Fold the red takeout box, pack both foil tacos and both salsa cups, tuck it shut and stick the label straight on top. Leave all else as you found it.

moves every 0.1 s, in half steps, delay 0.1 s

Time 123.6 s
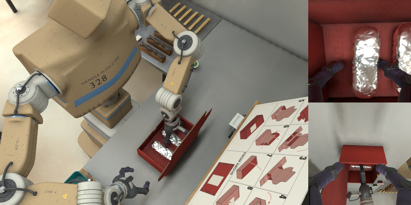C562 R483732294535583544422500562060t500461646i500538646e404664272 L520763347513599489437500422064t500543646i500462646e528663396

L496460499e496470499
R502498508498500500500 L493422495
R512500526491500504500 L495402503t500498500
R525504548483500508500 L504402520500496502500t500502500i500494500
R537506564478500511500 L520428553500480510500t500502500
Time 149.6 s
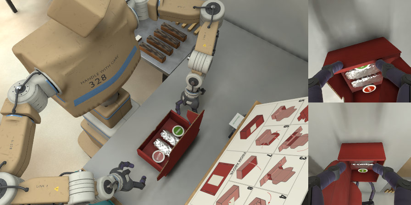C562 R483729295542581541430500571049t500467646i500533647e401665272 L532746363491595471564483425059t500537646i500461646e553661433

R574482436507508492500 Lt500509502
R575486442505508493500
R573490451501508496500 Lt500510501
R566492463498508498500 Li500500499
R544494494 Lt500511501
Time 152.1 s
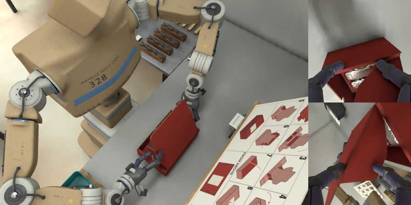C562 R496728315559532574438577516049t500466646i500531646e399684274 L532746363491595471563483424058t500539645i500464646e553661432

R484530510480482476500t500504499i500500501
R489518507487490489500i500502500 Lt500500501
Rt500503500
R498504502t500502500i500503500
hold
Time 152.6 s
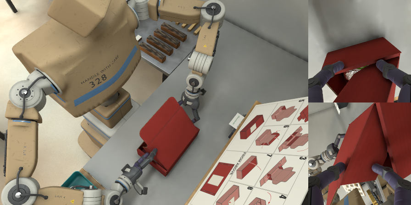C562 R493732317556531577450586502049t500466646i500531646e400684274 L532746363491595471563483424058t500539645i500463646e553661432

Rt500502500 L497516505
R494496501502500520500t500501500i500503501 L499502506505502513500
R488492503505498542500t500499500i500504501 L502484510499506525500
R485488507517498556500t500498500i500505501 L503478516482504549500
R484488512530500559500t500497500i500504500 L507476523462496576500t500500501i500498501
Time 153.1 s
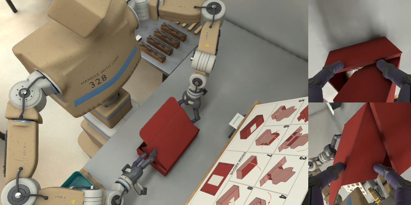C562 R491732317549539578434575505055t500464646i500535647e403680274 L532744363478593470563489423059t500539645i500463646e555664440

R490490510523502540500 L506488527443484584500
R495494507510500518500 L503502524430474581500i500499500
L495512515430464565500
R498498500t500500499 L487518507436458551500
Rt500501499 L483516496452458531500
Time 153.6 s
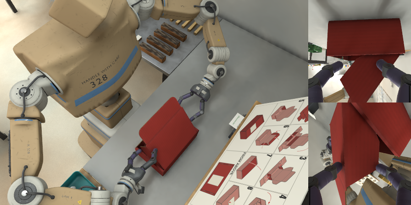C562 R489731318540538583418555514061t500460646i500538647e407680274 L532743366444534425580500440061t500539646i500462647e550692470

L484512485474462514500e467558528
Rt500502500 L491508477489474507500
R498498500500500502500 L498506480
R495488505521504528500 L499514488498494500500
R488476511547510563500t500502500 L497520495498496498500
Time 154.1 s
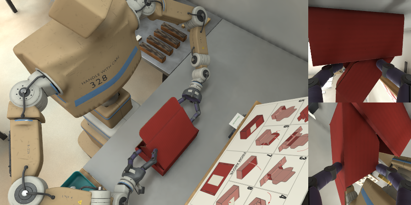C562 R489730318539538584416552515061t500460646i500538647e408680274 L530746362460515410591500459061t500539646i500461646e545702472

R490468510561508583500t500502500 L498518498
R493466508564502584500t500503500 Lt500501500
R499464504564502584500
R505464503562504587500 L497516503
R509468502560506587500t500503500 Lt500502500
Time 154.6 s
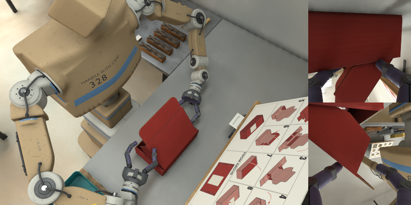C562 R488721320526510596410467527061t500461646i500538647e423684279 L530747361461512409592497461060t500538646i500461646e544703472

R511472502557510582500
R511480512532512561500e494534510 Lt500503500
R508486525497510533500e465536498
R504488528475508518500e450538495 Li500501501
R503488524467510516500e448532495
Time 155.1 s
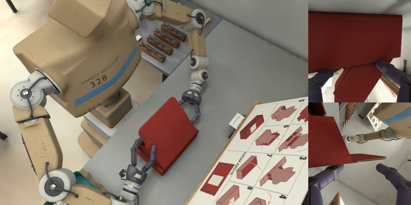C562 R491716323534501594444420521058t500463646i500538647e418693281 L530747361461512409592497460060t500538646i500461646e544703471

R506490525461510511500t500499500e461514492
R513498540444494488500e491472488 Lt500503501i500501500
R515506556425478466500e516444482
R506512554419474459500t500499500
R495514542421480456500t500499500
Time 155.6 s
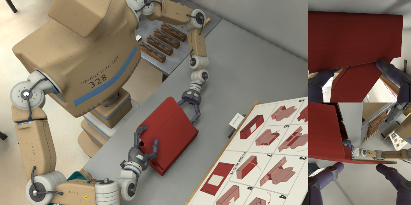C562 R494717333534544583435447554059t500463646i500538647e416687278 L530747361461512409592497460060t500539646i500462647e544703471

R486516528427492449500
R483518516438498440500
R484526512446500434500
R487534507454498430500
R496538501460496431500i500500501
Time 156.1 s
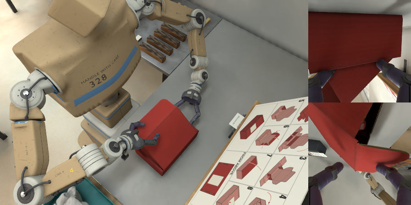C562 R492722338560561551424523561059t500462646i500537646e401692277 L530747361461512409592497460061t500539646i500461647e544703471

R506538490469494441500
R520538479486498474500i500502501
R531540473502504508500i500503501 Li500501499
R537534471512506528500 Lt500502500i500501499
R533526472518506535500
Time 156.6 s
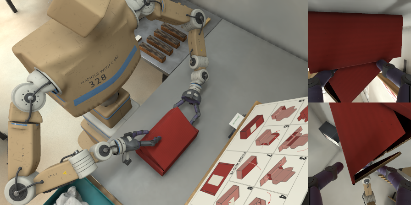C562 R497732334573552545432548555061t500462646i500540647e397700280 L530747361461512409592497461061t500539646i500462647e544703471

R521514483512504524500
Ri500497500 Lt500502500
Ri500496500
Ri500495499
Ri500494499 L499514504507506503500t500503500i500497500
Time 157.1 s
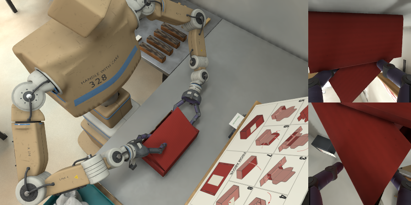C562 R500735331566558547427535559063t500462646i500542647e403699280 L530747360462512408592497461060t500540646i500463646e544703471

Ri500494499 L504512507512532510500t500504500i500496500
Ri500493500 L510508510518558516500i500496500
L517510511518568515500i500498500
L518510508514564507500
R494510499503504503500i500495500 L510512506507540492500t500500501i500501500
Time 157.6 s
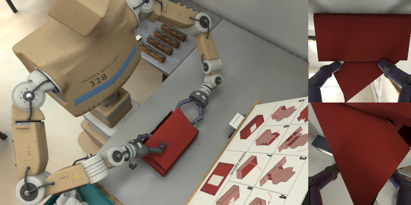C562 R500735331566558547427535559060t500462646i500538646e403699280 L533746363429514431570504429067t500542645i500458646e550696448

R488520503506508507500 L497516505502514481500
R485522507 L491514506503502485500
R485520507501502504500 L493512504
R483520508503502505500
R480520513505502511500t500505500i500494499
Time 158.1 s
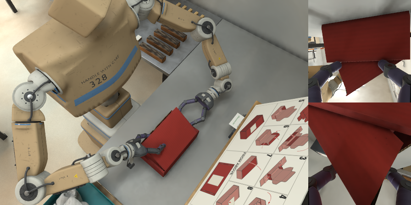C562 R498738333566559546428531562064t500457646i500538647e400701281 L533747363424520438562494422066t500542646i500459646e551693446

R477516515509502531500t500503500i500498500
R473510518514504552500t500502500i500501500
R474518520509504557500t500501500i500499500
R478526519500502547500t500504500i500503500
R487520513496500530500t500505500
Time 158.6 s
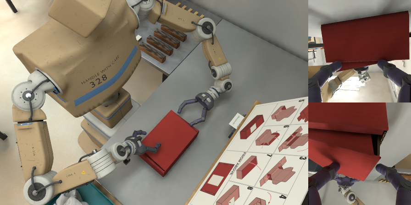C562 R492744337544575549425501566066t500455646i500538647e414696281 L534747363424520438562494422066t500541646i500459646e551693446

R493510506495500515500t500506500i500502500
R495506503495498507500t500506500
R494508501499498504500
Rt500507500 Lt500499500
Rt500507500
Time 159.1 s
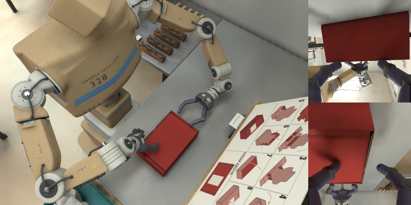C562 R491745338537581546425497566066t500457646i500540647e419694281 L533747363424520438562494422066t500542646i500459646e551693446

R495504503t500506500i500502500 L494508501
R495486503 L498482502506498501500t500499501
R494466501500498502500t500508500i500495500e508468490 L505454505505496497500
R506462489492482490500t500513500i500488500e507456486 L523448509495490479500
R510476473483462479500t500512500i500488500e504470491 L539468518485482458500t500495499i500505500
R513484466478452474500t500512500i500488500 L550482522479476449500t500488499i500512500
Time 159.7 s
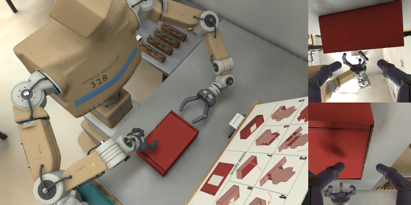C562 R492740336536581546419503559047t500469646i500533647e420687279 L537740364431527433565485426064t500540647i500459646e554685458

R515488464475452473500t500505500i500489500 L556486520478474448500t500488499i500512500e502466563
R514490462475452471500t500504500i500495500 L558488520478474446500t500488500i500512500e497472558
R514490462477452470500 L556490520478474446500t500499500i500505500e490486557
R515490464477452470500t500506499i500494498 L554492521478474448500t500496499i500506499
R515488464475452471500t500501499i500497499 L555492518478476448500t500497500i500503500
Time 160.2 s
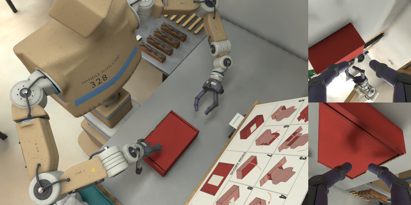C562 R496737326537582544407534514028t500479646i500523647e420682278 L554738369466538414561439449037t500527646i500473646e552679475

R515488464475454471500t500499500i500499500 L555494518478476448500i500504500
R514490462475454471500 L555494518478474448500t500501500i500501500
R512490462475452471500 L553496515478474448500t500497499i500506499
R513488464475452471500 L550504511478474448500t500499500i500501500
R513490464475454471500 L551526499480480457500t500496500i500505499
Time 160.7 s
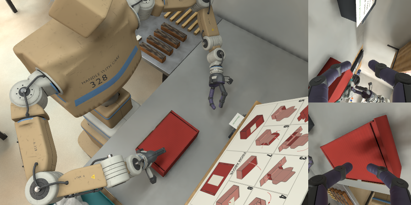C562 R500735316539581543425555464025t500479646i500521646e420677277 L571737373503526404531408476027t500523645i500479646e549684482

R513490464477456472500 L550546487481490469500t500499501i500500501
R509492475486470483500 L538554479485496481500t500499500i500503500
R502496491494488493500 L524552478489498488500t500501501i500498501
L511532485494498493500t500501500
hold
